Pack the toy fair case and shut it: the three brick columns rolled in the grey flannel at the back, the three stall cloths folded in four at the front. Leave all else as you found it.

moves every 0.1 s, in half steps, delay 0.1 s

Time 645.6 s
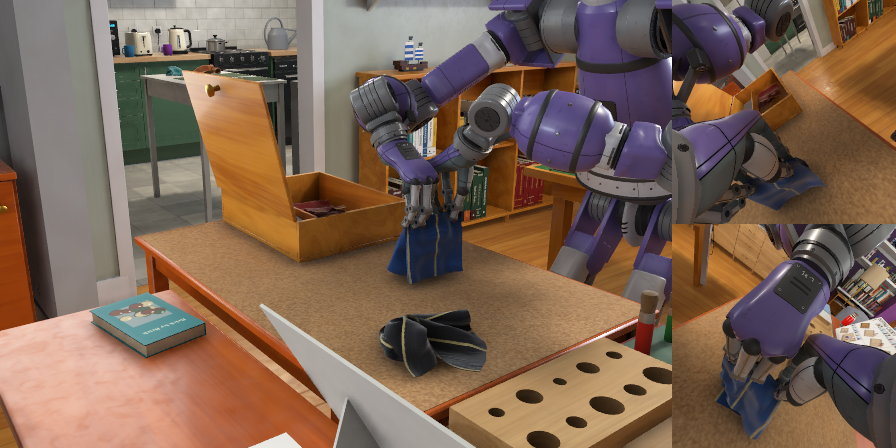C517 R535585528500600500556500417000t515537625i521552626m504552626r488547622e540549615 L551585538500600500556500417000t514464625i520449626m503450626r487452622e628549487

L502496501500502500500
L500500500
hold
hold
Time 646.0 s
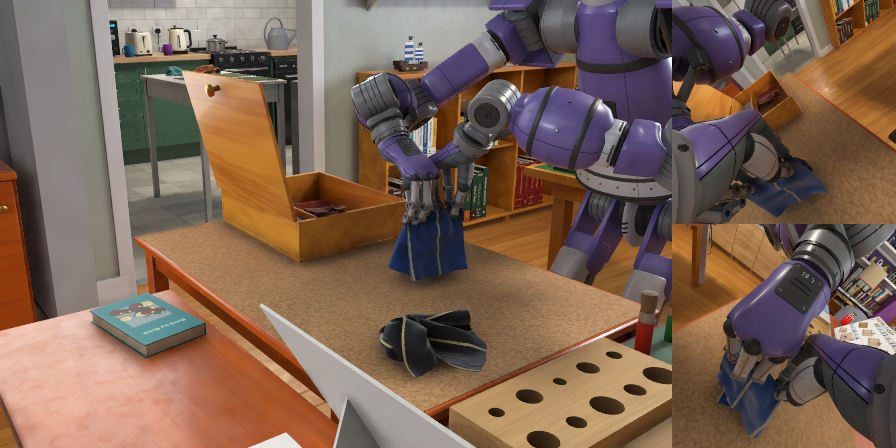C517 R535584528500600500556500417000t515537625i521552626m504552626r488547622e540548615 L551584538500600500556500417000t514464625i520449626m503450626r487452622e627549486

hold
hold
hold
hold
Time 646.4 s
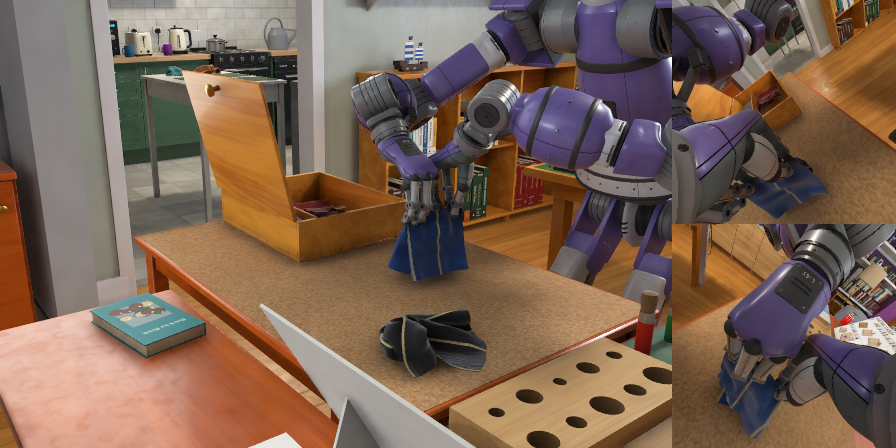C517 R535584528500600500556500417000t515537625i521552626m504552626r488547622e540548615 L551584538500600500556500417000t514464625i520449626m503450626r487452622e627549486

hold
hold
hold
hold
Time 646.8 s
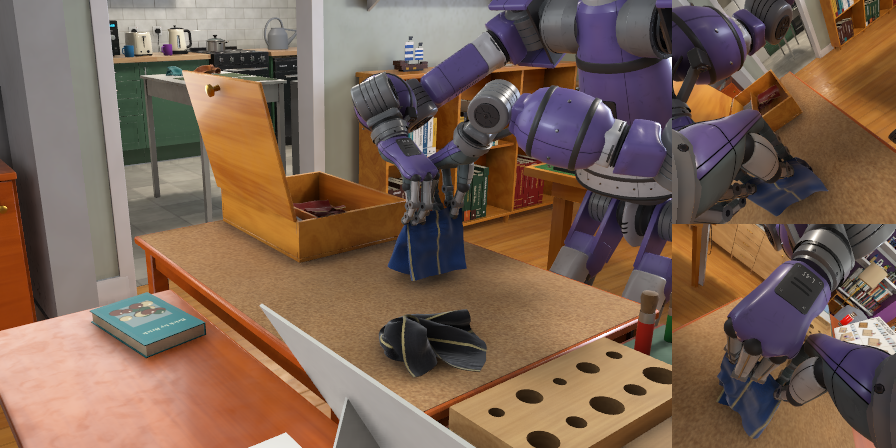C517 R535584528500600500556500417000t515537625i521552626m504552626r488547622e540548615 L551584538500600500556500417000t514464625i520449626m503450626r487452622e627549486

hold
R504494498 L506494499
R508488496 L509488497
R514480493 L516482494
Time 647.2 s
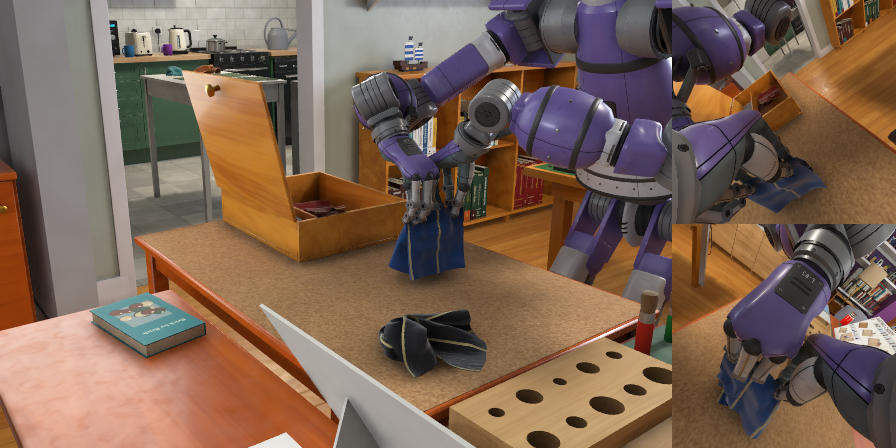C517 R536583528500600500556500417000t515537625i521552626m504552626r488547622e540548615 L552583538500600500556500417000t514464625i520449626m503450626r487452622e628548486

R519476493 L519478493
R520474492 L522474493500498500500
R521474490 L522474493
R521474490 L522474493
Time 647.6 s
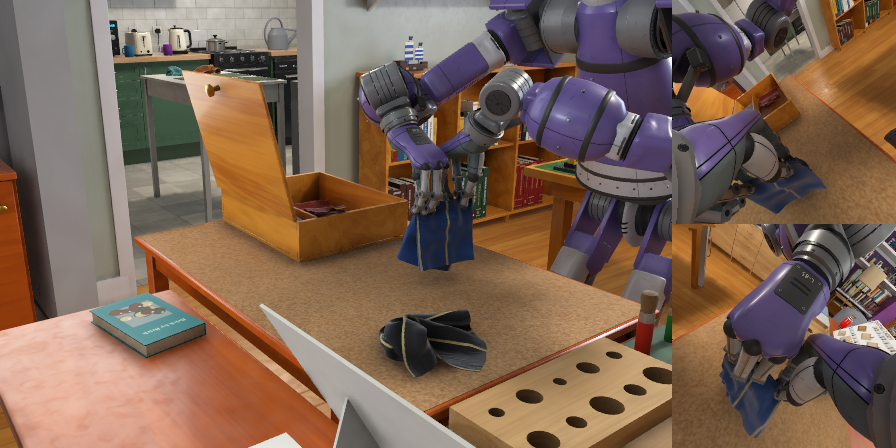C517 R540578526500600500556500417000t515537625i521552626m504552626r488547622e540547613 L556578537500600500556500417000t514464625i520449626m503450626r487452622e631547483

R520474492 L520474492
R516478494 L517478492
R513484495 L513486495
R507492497 L508492498
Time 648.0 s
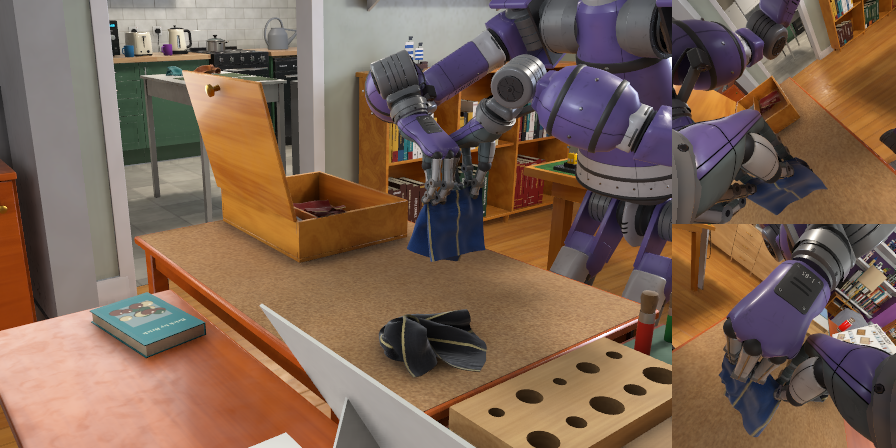C517 R543573525500600500556500417000t515537625i521552626m504552626r488547622e539546612 L559573535500600500556500417000t514464625i520449626m503450626r487452622e633545481

hold
R500500500 L500500500
hold
hold
B500499500
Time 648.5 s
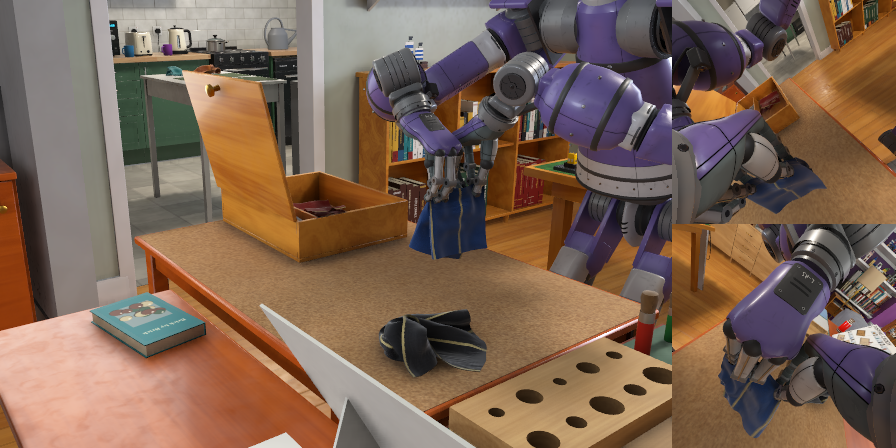C517 R544573525500600500556500417000t515537625i521552626m504552626r488547622e539546612 L559573535500600500556500417000t514464625i520449626m503450626r488452622e633545481

B500496500
B500491500
B500485500
B500479500
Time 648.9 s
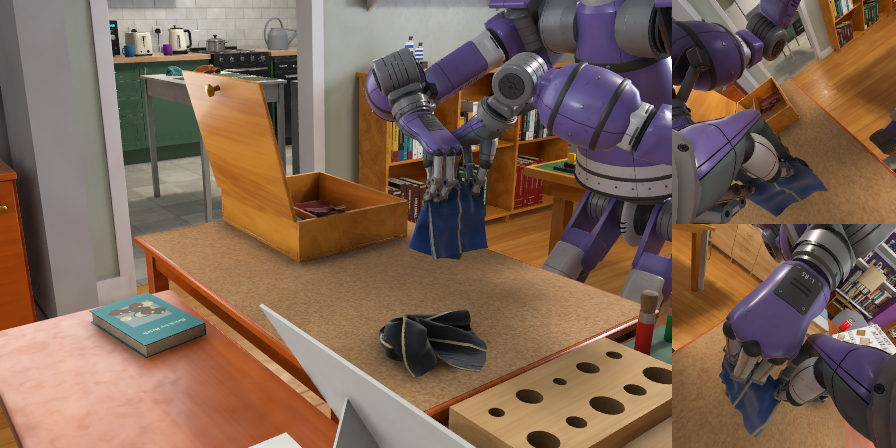C517 R542573526500600500556500417000t515537625i521552626m504552626r488547622e538546614 L558573537500600500556500417000t514464625i520449626m503450626r488452622e631545484

B500474501
B500470501
B500466500
B500464500
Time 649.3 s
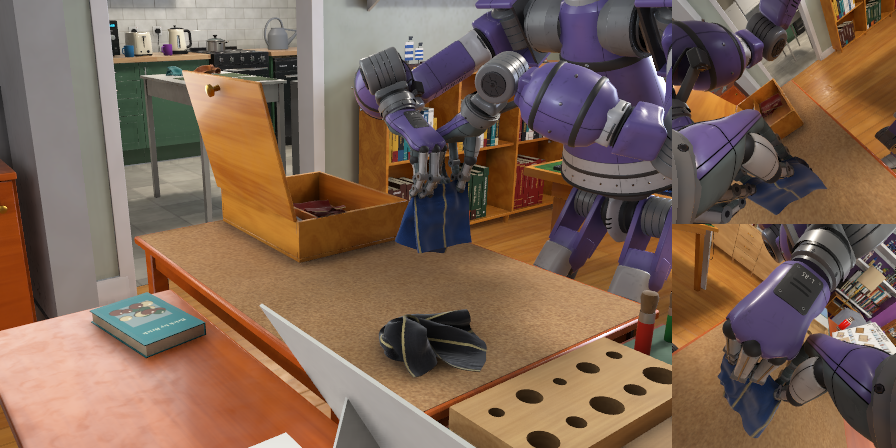C517 R536573535500600500556500417000t515537625i521552626m504552626r488547622e531546624 L552573546500600500556500417000t514464625i520449626m503450626r488452622e625545493

B500463501
B500462501
B500462500
B500463500
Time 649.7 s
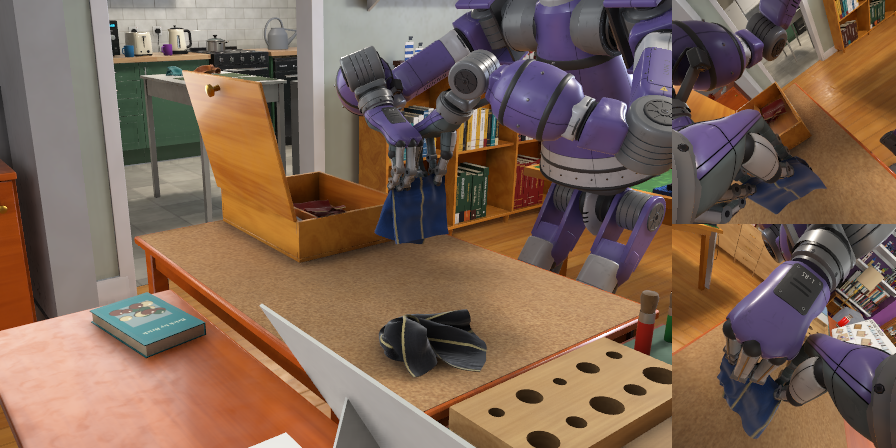C517 R528573548500600500556500417000t515537625i521552626m504552626r488547622e522546637 L543573559500600500556500417000t514464625i520449626m503450626r488452622e616545506

B500466501
B500469501
R501500498500498500500 B500472500
B500476500
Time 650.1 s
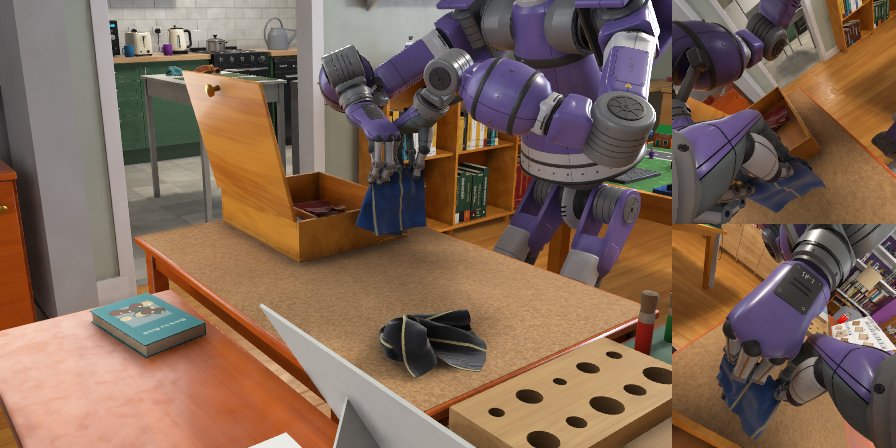C517 R520573560500600500556500417000t515537625i521552626m504552626r488547622e514546648 L536573570500600500557500418000t514464625i520449626m503450626r488452622e609545517

B500481500
B500487500
B500493500
hold
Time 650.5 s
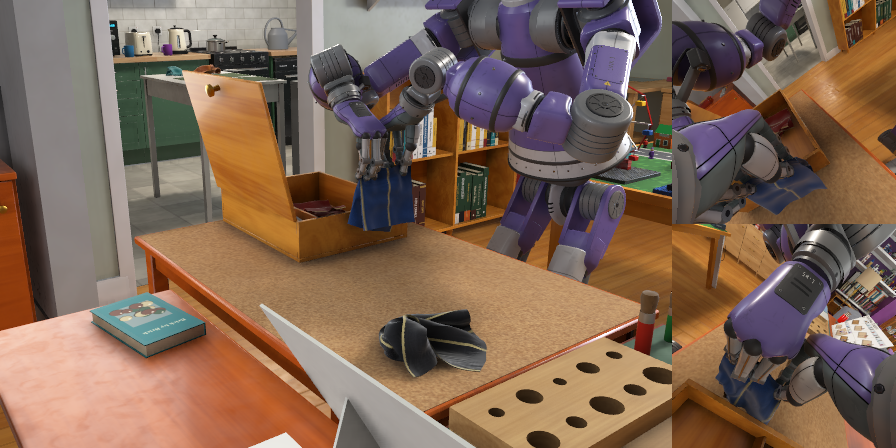C517 R516573566500600500557500418000t515537625i521552626m504552626r488547622e511546653 L531573577500600500557500418000t514464625i520449626m503450626r488452622e605545523

hold
hold
hold
hold
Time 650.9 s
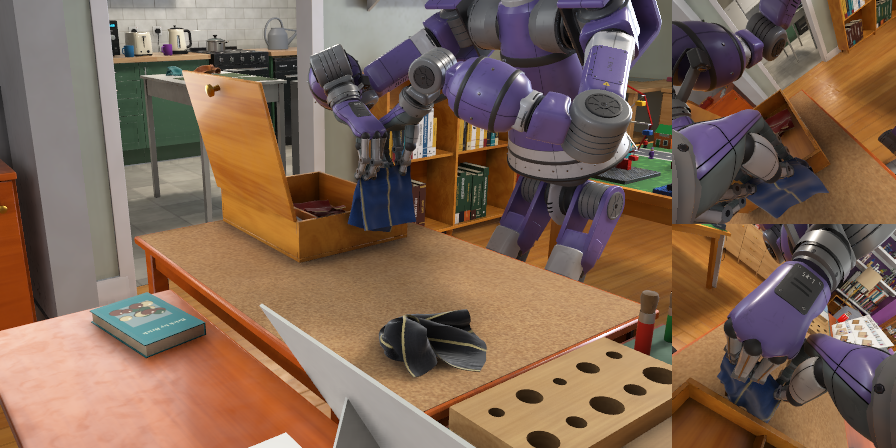C517 R516573566500600500557500418000t515537625i521552626m504552626r488547622e511546653 L532573576500600500557500418000t514464625i520449626m503450626r488452622e606545522

hold
hold
hold
hold
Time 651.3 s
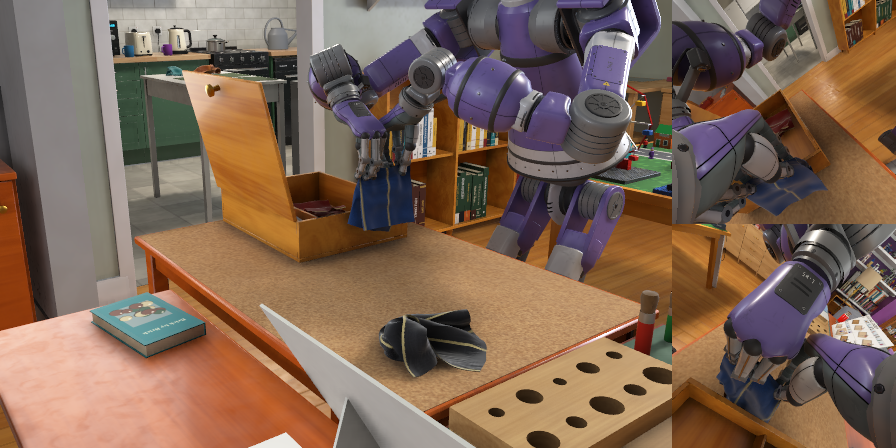C517 R516573566500600500557500418000t515537625i521552626m504552626r488547622e511546653 L531573576500600500557500418000t514464625i520449626m503450626r488452622e605545522

hold
L500500500
hold
hold
